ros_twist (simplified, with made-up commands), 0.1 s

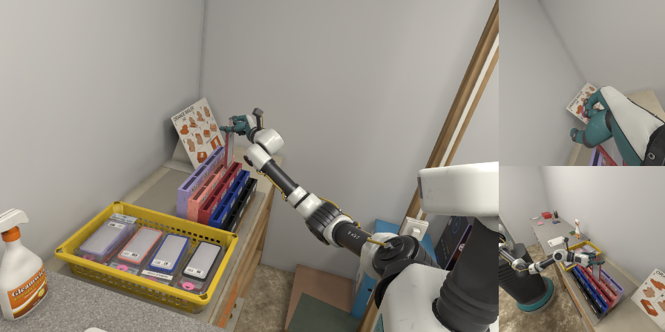R 581 -731 1220, 95 -8 -29, -1 -97 24, 40, tips 16 19 124, 21 42 64, 3 106 126, -10 38 59, -21 38 54. Base. Camera 244 379 1650, 18 -87 -45, -95 -27 13

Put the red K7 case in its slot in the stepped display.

twist: {linear: {x: -0.002, y: 0.004, z: -0.027}, angular: {x: 0.00, y: 0.00, z: 0.00}}
gripper: {position: 0.025}
thumb: {thumb_x: 0.000, thumb_y: 0.000, thumb_z: 0.000}
index: {index_x: 0.000, index_y: 0.000, index_z: 0.000}
middle: {middle_x: 0.000, middle_y: 0.000, middle_z: 0.000}
ring: {ring_x: 0.000, ring_y: 0.000, ring_z: 0.000}
little: {little_x: 0.000, little_y: 0.000, little_z: 0.000}
cmd_vel: {linear: {x: 0.000, y: 0.000}, angular: {z: 0.00}}
